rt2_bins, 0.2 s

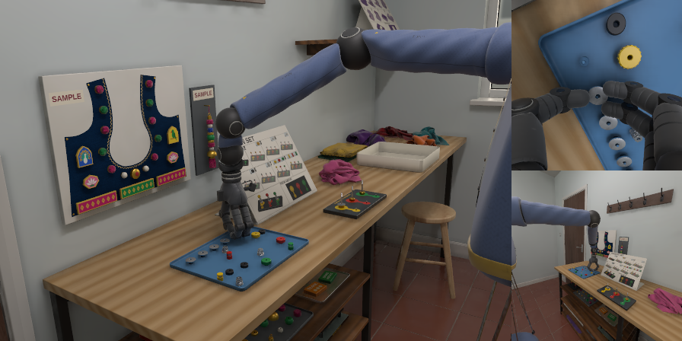R 888 -67 16, 0 0 -100, -93 36 0, 15, tips 0 -21 158, 15 17 160, -15 17 160. Camera 3 915 581, 61 -75 -26, -78 -62 -4

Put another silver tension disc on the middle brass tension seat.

0 128 128 135 128 128 128 235 128 128 128 128 128 128 128 128 128
